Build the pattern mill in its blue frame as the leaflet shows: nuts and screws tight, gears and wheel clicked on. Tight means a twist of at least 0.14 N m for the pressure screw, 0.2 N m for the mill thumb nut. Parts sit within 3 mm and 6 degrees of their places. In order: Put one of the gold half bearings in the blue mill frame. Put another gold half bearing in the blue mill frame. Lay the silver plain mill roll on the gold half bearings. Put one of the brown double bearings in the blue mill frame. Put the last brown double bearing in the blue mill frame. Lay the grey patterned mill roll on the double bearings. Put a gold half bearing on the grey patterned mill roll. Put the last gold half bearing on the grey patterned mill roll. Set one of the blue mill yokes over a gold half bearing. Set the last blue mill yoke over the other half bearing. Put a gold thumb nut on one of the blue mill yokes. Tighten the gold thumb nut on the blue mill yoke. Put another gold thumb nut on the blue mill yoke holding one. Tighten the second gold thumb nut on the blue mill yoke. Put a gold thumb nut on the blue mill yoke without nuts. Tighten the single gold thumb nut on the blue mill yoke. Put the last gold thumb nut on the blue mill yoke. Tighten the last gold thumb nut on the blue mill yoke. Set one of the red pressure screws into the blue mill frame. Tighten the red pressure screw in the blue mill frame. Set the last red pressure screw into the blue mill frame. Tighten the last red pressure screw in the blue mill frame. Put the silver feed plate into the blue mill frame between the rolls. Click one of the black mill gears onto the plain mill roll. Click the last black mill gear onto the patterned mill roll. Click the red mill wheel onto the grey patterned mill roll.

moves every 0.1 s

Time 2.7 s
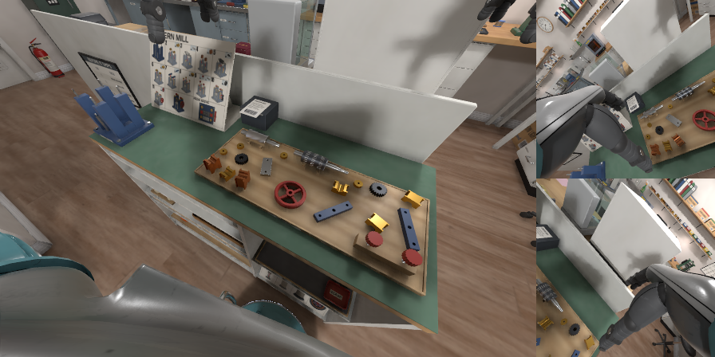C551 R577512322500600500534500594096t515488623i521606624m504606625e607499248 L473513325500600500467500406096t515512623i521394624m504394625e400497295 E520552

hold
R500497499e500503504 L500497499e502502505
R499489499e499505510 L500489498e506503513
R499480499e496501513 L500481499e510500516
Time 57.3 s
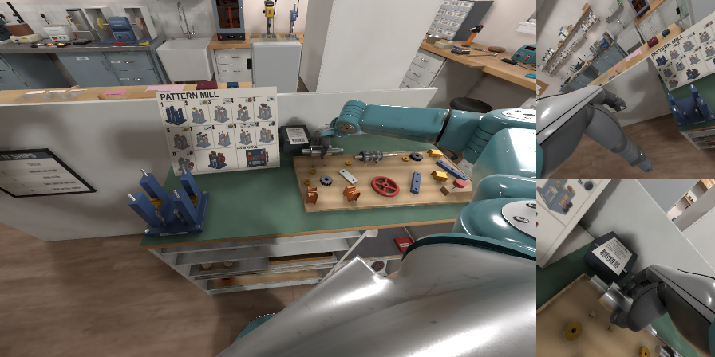C548 R550607385500600500493500600035t515521625i523571626m506571625e605545311 L406514275500600500550500413096t515512623i521394624m504394625e379512213 E470548

R461450482e493491508
R448464475e483496516
R442474472e475499521
R439480471500499500500e468501524
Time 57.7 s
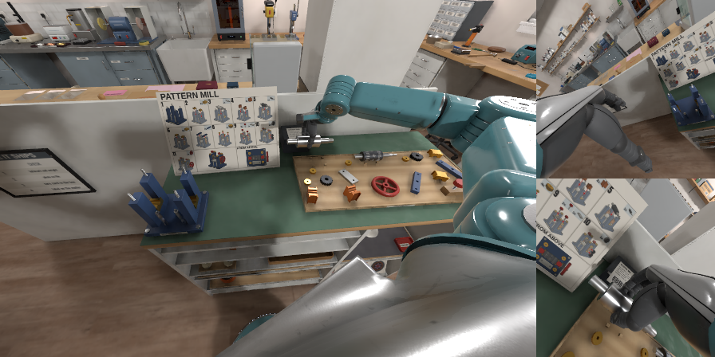C548 R532592376500600500493500600035t515521625i523571626m506571625e599543316 L406514275500600500550500413096t515512623i521394624m504394625e379512213 E470548

R439481471e463501525
R439482471e457500525
R440482471e451499524
R440482471t504542482e448497521
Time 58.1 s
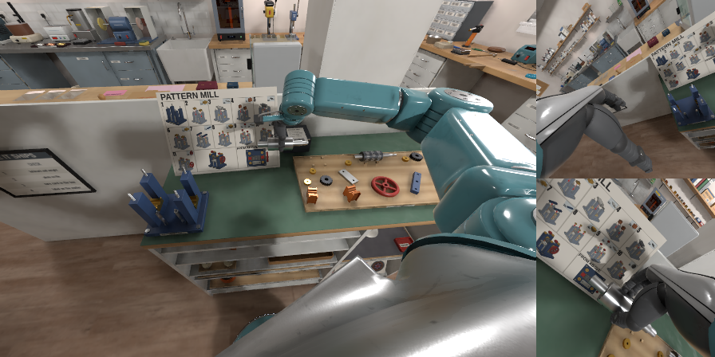C548 R506586364500600500492500600035t515521625i523571626m506571625e581544327 L406514275500600500550500413096t515512623i521394624m504394625e379512213 E470548

R440482471e444496518
R440482471500499500500e441494513
R441483470e439493508
R441484470e438492503
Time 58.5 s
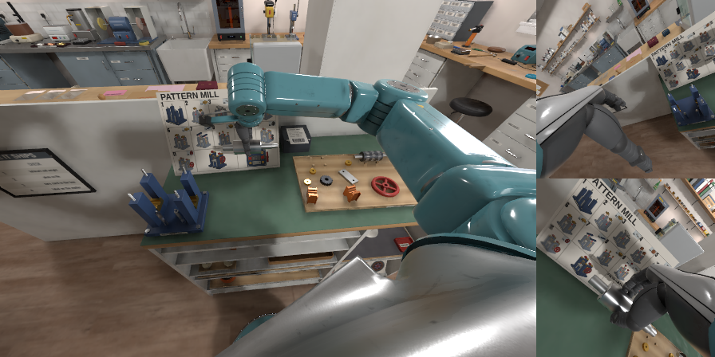C548 R481580352500600500491500600035t515522624i523571626m506571625e557542332 L406514275500600500550500413096t515512623i521394624m504394625e379512213 E470548

R440487470e438493498
R439491470e438486492
R439493470e440483486
R440495470500499501500e441481480
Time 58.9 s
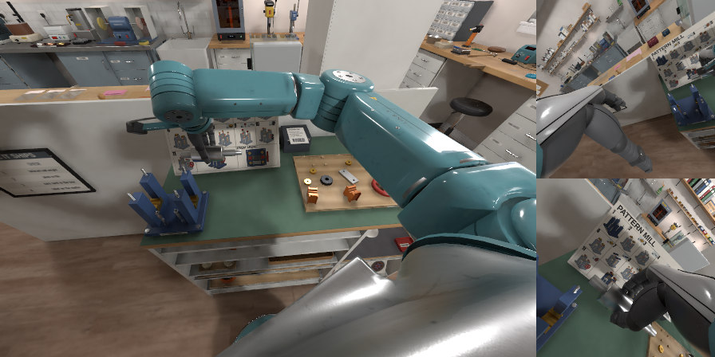C548 R456577340500600500491500600035t515522624i523571626m506571625e530537329 L406514275500600500550500413096t515512623i521394624m504394625e379512213 E470548

R441497470e443484475
R444501473e446492471
R450506476t503542483e452501470
R465511483e468505477
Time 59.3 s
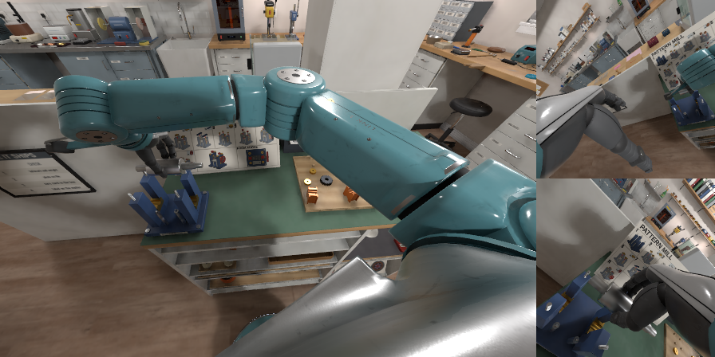C548 R433578328500600499491501600035t515522625i523571626m506571625e507534318 L406514275500600500550500413096t515512623i521394624m504394625e379512214 E470548

R481514490e481508486
R493511497e494507495
R498508499e499505499
Re499502500
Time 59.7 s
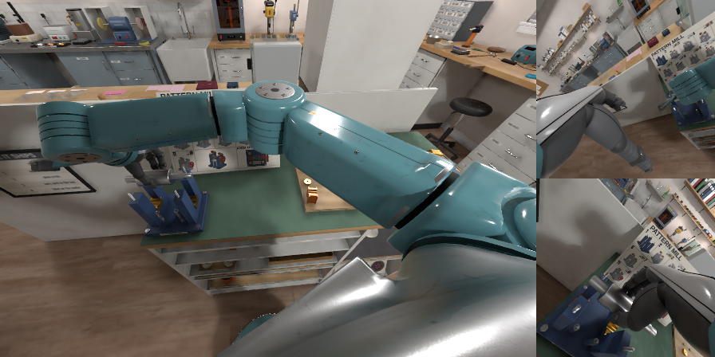C548 R427584326500600500491500600035t514522624i523571626m506572625e502537314 L406514275500600500550500413096t515512623i521394624m504394625e379512213 E470548

R500499499
hold
hold
hold
hold
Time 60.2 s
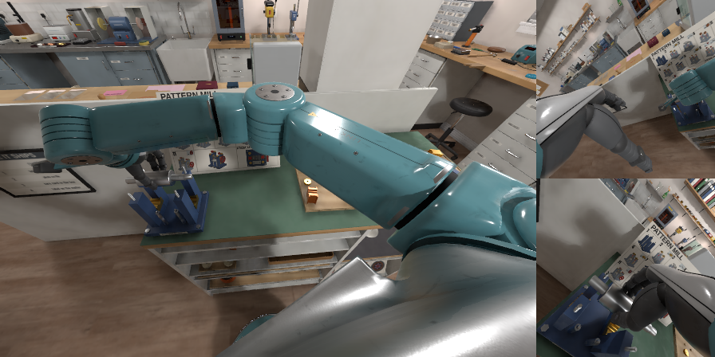C548 R427585325500600500491500600035t514522624i523571626m506572625e502537314 L406514275500600500550500413096t515512623i521394624m504394625e379512214 E470548

hold
R500504500
R500513501500500499500
R500523501
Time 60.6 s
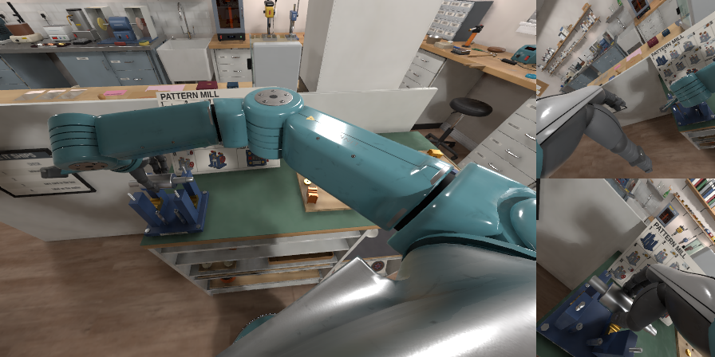C548 R427589326500600499491501600035t514522624i523571626m506572625e502539314 L406514275500600500550500413096t515512623i521394624m504394625e379512214 E470548

R501527500501501499500e499513498
R501528499e498513497
R500524499e498513497
R500518500
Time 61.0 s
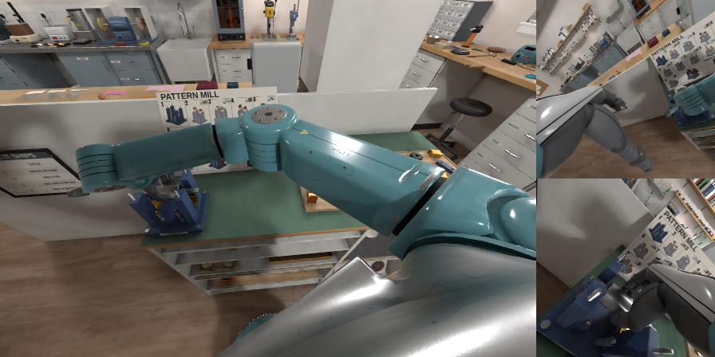C548 R427602326501600500491500600035t514522624i523571626m506572625e501545313 L406514275500600500550500413096t515512623i521394624m504394625e379512214 E470548

R500511499
R500503499
hold
hold
hold
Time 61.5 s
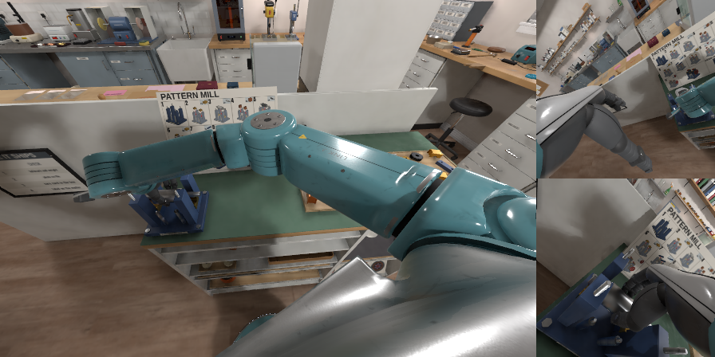C548 R427604326501600500491500600035t514522624i523571626m506572625e501548312 L406514275500600500550500413096t515512623i521394624m504394625e379512214 E470548

hold
hold
hold
R501496500
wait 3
R500497499
R500498499
